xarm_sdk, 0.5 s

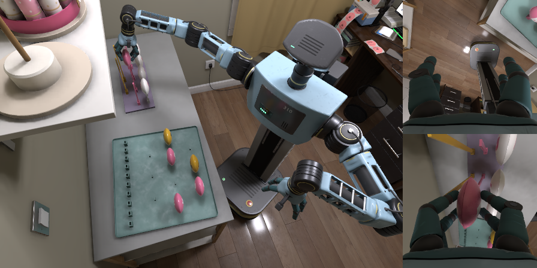R 307 -763 285, 23 -12 -96, -85 45 -26, 33, tips 19 -24 130, 19 25 131, -19 25 131, -19 -25 131. L 345 222 320, 0 0 -100, 0 -100 0, 112, tips 19 66 131, 19 -66 131, -19 -66 131, -19 66 131. Base. Camera 739 181 1157, -38 -35 -86, -72 70 3
right.set_servo_cartesian([307.2, -763.2, 284.7, -164.8, 0.3, -117.9])
right.set_gripper_position(250)
right.move_thumb(19.2, -24.3, 130.4)
right.move_index(18.6, 24.8, 130.8)
right.move_middle(-18.6, 25.0, 130.7)
right.move_ring(-18.6, -24.5, 130.9)
left.set_servo_cartesian([344.8, 221.7, 320.1, 180.0, 0.1, 0.0])
left.set_gripper_position(850)
left.move_thumb(18.6, 66.1, 131.0)
left.move_index(18.6, -66.1, 131.0)
left.move_middle(-18.6, -66.1, 131.0)
left.move_ring(-18.6, 66.1, 131.0)
base.move(0.0, 0.0, 0.0)

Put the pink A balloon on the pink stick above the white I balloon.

right.set_servo_cartesian([304.1, -764.8, 272.6, -164.8, 0.3, -117.9])
right.set_gripper_position(139)
right.move_thumb(18.9, -16.9, 128.5)
right.move_index(19.6, 11.8, 127.8)
right.move_middle(-17.6, 11.0, 126.8)
right.move_ring(-17.6, -11.5, 127.8)
base.move(0.0, -0.1, 0.0)
